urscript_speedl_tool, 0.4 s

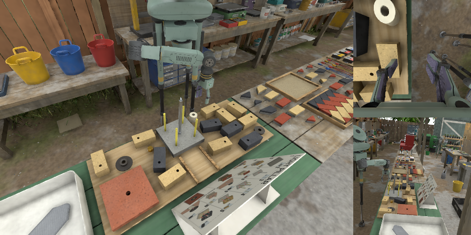R 167 618 796, 0 100 0, -53 0 85, 70. Base. Camera 715, 1 70 71, 100 -1 0

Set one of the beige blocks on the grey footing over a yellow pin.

speedl(in_tool([0.000, 0.000, 0.000, 0.00, 0.00, 0.00]), a=5)
rq_move(106)
set_base([-0.020, 0.044, 0.000])
